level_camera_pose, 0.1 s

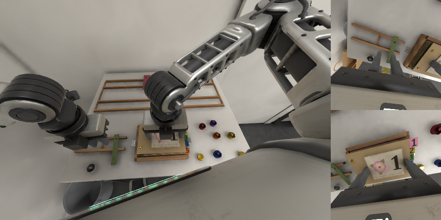R -1 358 146, 0 100 0, 100 0 4, 97. L -206 343 116, 0 100 0, 99 0 16, 26. Base. Head -17 55. Camera 1204, 0 82 57, 100 0 0
R500589286500600500600500504097 L449586279500600500599500516026 B500500500 E500500

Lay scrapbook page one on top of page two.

R500591286500600500600500504086
